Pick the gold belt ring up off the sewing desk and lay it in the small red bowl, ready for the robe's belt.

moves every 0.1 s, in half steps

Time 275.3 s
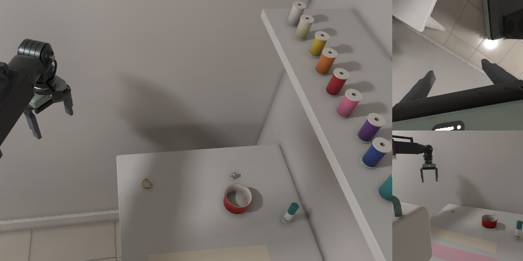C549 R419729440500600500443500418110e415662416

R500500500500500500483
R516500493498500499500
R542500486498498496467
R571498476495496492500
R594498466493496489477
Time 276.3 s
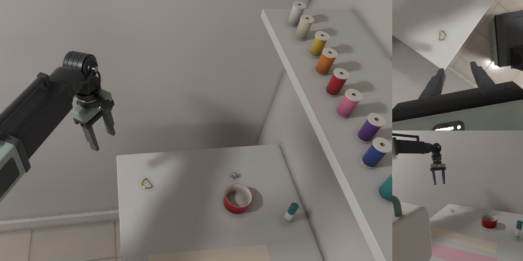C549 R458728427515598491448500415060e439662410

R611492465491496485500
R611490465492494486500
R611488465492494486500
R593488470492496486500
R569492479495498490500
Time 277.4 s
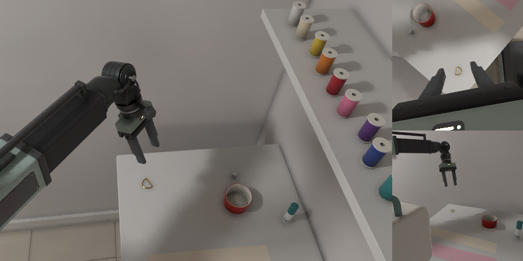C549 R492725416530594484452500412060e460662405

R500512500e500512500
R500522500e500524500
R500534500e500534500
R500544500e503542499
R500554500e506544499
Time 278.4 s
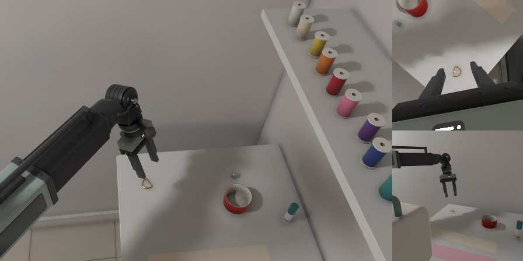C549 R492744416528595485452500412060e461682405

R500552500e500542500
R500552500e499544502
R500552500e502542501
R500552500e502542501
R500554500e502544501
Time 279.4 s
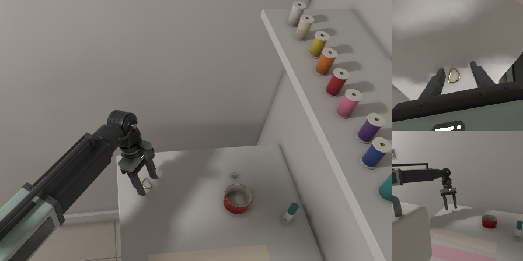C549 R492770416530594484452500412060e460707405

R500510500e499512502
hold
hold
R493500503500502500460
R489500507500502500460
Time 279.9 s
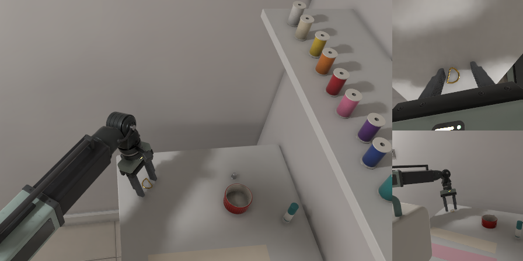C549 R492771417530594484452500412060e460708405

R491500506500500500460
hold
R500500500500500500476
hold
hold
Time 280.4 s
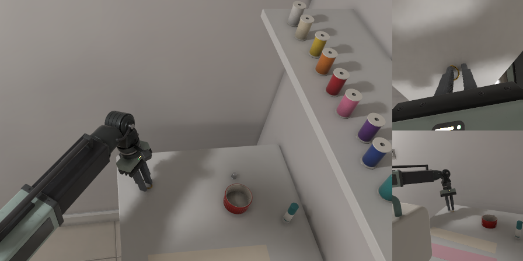C549 R491771417530594484452500413020e459708406

hold
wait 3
R500502500
R500504500
R500506500
R500506500
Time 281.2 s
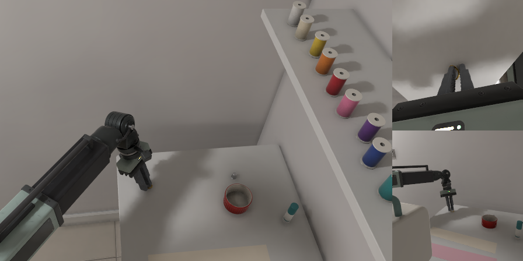C549 R491772417530594484452500412013e459709406

R500508500
R500508500
R500506500
hold
R500502500
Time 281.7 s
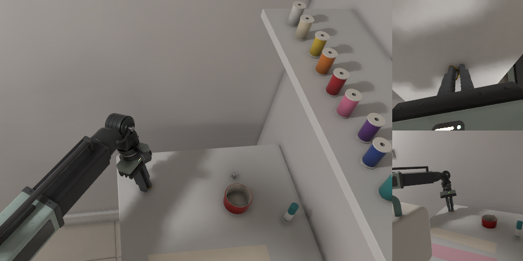C549 R491774417530594484452500412013e459711406

hold
R500500500
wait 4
R500500500500500500487
hold
hold
hold
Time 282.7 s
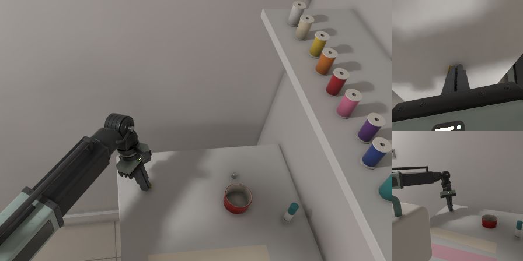C549 R490774417530594483452500412003e459711406

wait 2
R502498501
R502488501e501486498
R500470500e501470498
R500454500e497460501
R500446500e494456501
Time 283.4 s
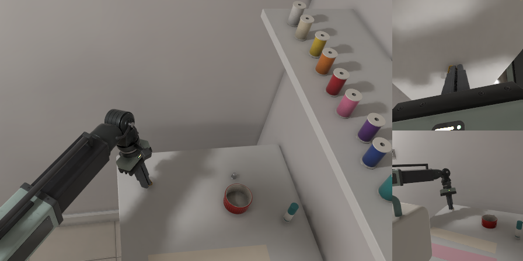C549 R491768418530594483452500412003e459705406

R500446500e494456501
R500450500e498456499
R501462498e505460496
R501480498e505478496
hold
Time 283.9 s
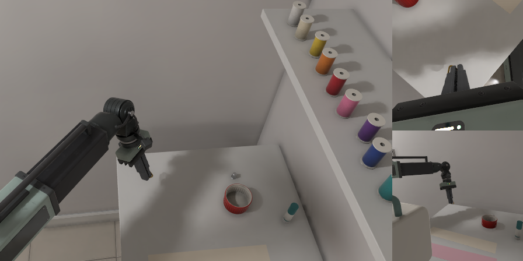C549 R491758417530594483452500413003e459695406

hold
R525500497
R556500492
R586500487
R604498484
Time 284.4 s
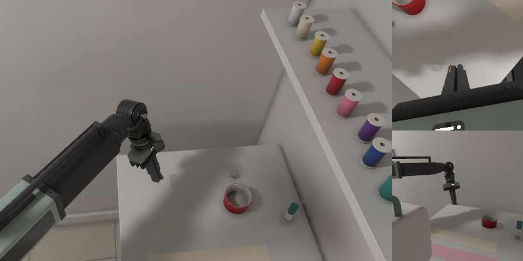C549 R502758416530594483452500412003e469695406

R612498482
R615498481
R614498483
R614498483
R614498483
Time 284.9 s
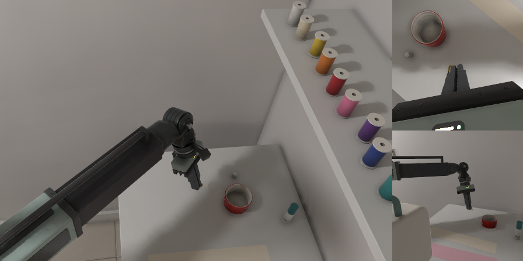C549 R533758411529594483451500413003e498695403

R614498483
R612498482
R607498483
R586498487
R559498492
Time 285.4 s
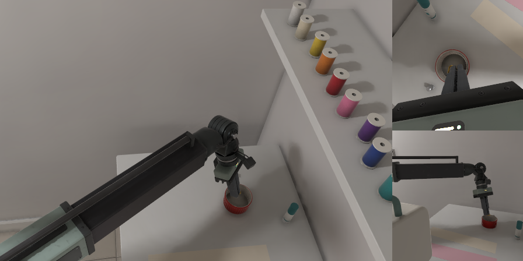C549 R562758407529594483452500413003e525695401

R528498496
hold
hold
hold
R500500500
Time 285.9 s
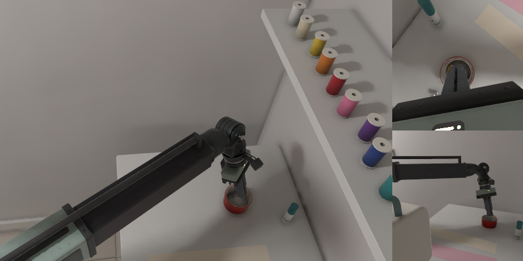C549 R566758407530594483452500412003e528695401

R500504500
R500518500e500518500
R500534500e500534500
R500546500e503542499
R500548500e503544499
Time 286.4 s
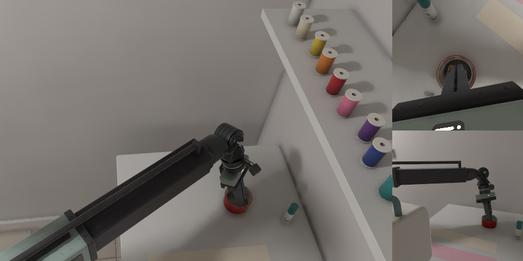C549 R566766407530594484452500412003e528701400

R500544500e502544501
R500532500e499534502
R500514500e499516502
hold
hold
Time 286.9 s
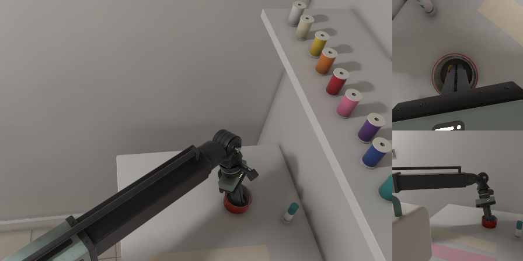C549 R566771407530594483452500412003e528708401

R500500500500500500511
R500500500
hold
hold
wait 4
R500496500
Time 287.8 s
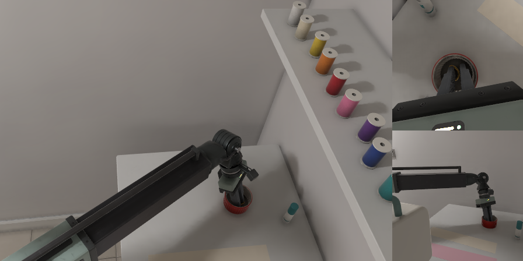C549 R566771407530594483452500412014e528708401

R500486500e500486500
R500470500e500472500
R500456500e499460502
R500446500e495456504
R500442500e492456505
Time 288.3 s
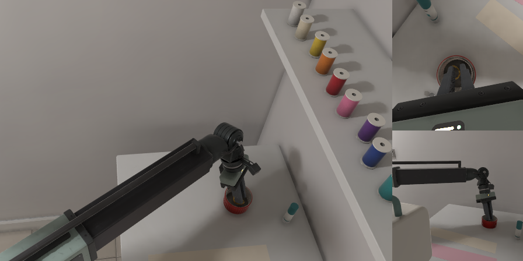C549 R566763407531594483452500413014e527700401

R500444500e493456503
R500446500e499458502
R500448500e500458500
R500448500e500456500
R500448500e500458500
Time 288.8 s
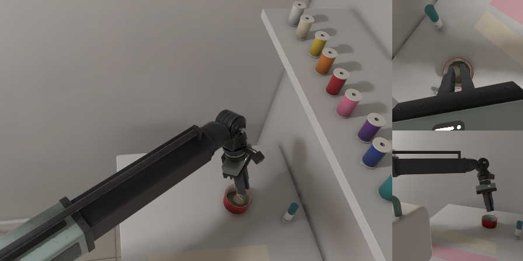C549 R566750407531593483452500412014e527687401

R500456500e504458498
R500470500e507468497
hold
hold
hold
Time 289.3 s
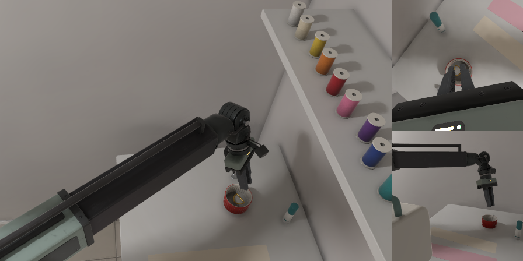C549 R566744407530594483452500412014e528681401

hold
hold
hold
hold
hold
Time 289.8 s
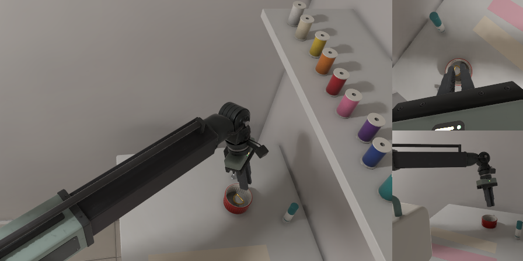C549 R566744407530594483452500412014e528681401

hold
hold
hold
hold
hold
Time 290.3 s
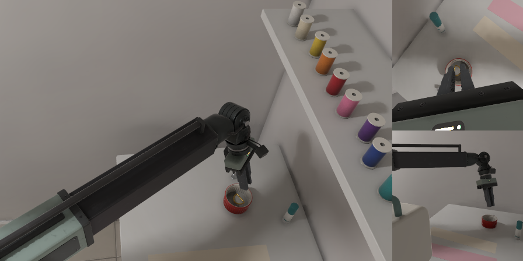C549 R566744407530594483452500412014e528681401

done
